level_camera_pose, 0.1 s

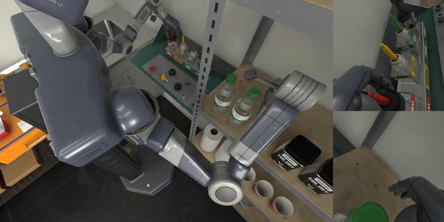R 314 514 310, 0 100 0, 58 0 81, 96, tips 15 -12 123, 21 106 124, 4 106 125, -13 107 122, -28 104 102. L -6 707 933, -2 100 0, -97 -1 26, 38, tips 15 -20 124, 24 -73 125, 5 -72 125, -10 -40 60, -21 -40 55. Base. Camera 1744, -6 87 49, 100 7 0
R578628327500600500558500581096t500500500i500500500m500500500r500500500l500500500 L498677483498600500403499526038t500500500i500500500m500500500r500500500l500500500 B500500500

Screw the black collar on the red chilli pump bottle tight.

R579628327500600500558500581096 L499676483499600499424499565023t501480495i499512497m500509498r500499498l500500498
